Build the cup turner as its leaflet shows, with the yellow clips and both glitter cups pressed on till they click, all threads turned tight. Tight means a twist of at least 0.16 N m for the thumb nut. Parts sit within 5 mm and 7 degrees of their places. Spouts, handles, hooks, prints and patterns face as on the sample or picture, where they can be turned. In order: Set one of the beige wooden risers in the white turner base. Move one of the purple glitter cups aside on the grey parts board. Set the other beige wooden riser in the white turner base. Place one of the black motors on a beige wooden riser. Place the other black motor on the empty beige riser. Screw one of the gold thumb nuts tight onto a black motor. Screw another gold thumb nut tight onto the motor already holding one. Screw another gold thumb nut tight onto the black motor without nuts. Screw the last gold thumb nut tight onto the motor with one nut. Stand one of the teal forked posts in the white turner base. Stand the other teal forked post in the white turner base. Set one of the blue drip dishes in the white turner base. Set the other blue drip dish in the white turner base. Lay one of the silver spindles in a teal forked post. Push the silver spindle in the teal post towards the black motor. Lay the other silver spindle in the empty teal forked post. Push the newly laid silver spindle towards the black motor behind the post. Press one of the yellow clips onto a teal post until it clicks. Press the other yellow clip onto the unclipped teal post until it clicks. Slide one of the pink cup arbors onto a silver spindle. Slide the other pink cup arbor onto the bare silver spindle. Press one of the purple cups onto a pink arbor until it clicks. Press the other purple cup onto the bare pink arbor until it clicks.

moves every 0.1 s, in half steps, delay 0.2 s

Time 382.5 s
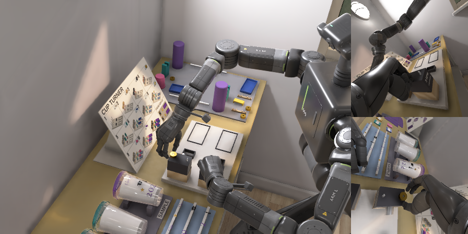C540 R507778533501600500428501430030t515523625i524569625m507569625r490540566l479540559e561722620 L545780514495584554509554417000t521456580i518452624m506457575r490460567l478461560e606748421

R521498523t501504499e509492531
R479500557t500501500e512492538
R449500550
R450502519m499496499
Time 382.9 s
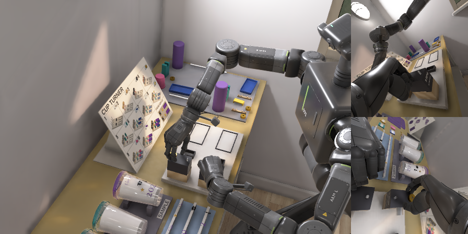C540 R514778532500600500429500430030t515524624i523569625m507571626r490540566l479540559e561721620 L545780514495584554509555417000t521456580i517452625m506457575r490460567l478461560e606748421

R479500477
R518498449
R542498458
R550498487
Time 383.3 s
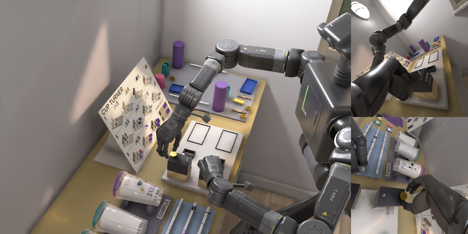C540 R507778533501600500428501430030t515524625i524569625m506569625r490540566l479540559e561721620 L545780514495584554509554417000t521456580i518452625m506457575r490460567l478461560e606748421

R521500523t502503499
R477500554
R450500548e506496518
R450502519
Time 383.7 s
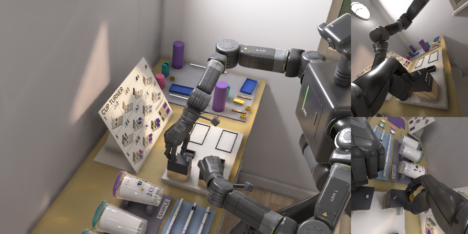C540 R514778532500600500429500430031t515524624i524569625m507571626r490540566l479540559e561721620 L545780514495584554509555417000t521456580i517452625m506457575r490460567l478461560e606748421

R481502477500494500500m500499500
R518500449500480500500t499499500
R534498459500470500500
R525498489500464500500
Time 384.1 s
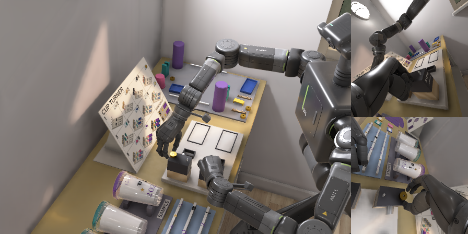C540 R507779533501600500430501429029t515525624i524569625m506569625r490540566l479540559e561721620 L545780514495584554509554417000t521456580i518452625m506457575r490460567l478461560e606748421

R505498515500464500500t502504500
R493500523498464500500
R492500517498456500500
R494502507500438500500
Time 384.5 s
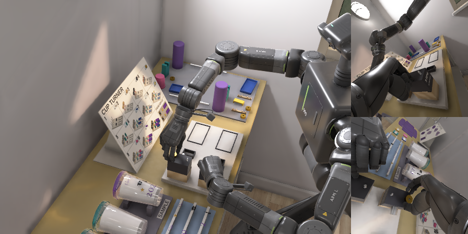C540 R511778531500600501448501414030t515524624i524569625m506569625r490540566l479540559e561723619 L545780514495584554509555417000t521456580i517452625m506457575r490460567l478461560e606748421

R498500501500422500500
R500498500500436500500e493532459
R500498500
R500500502500490500500
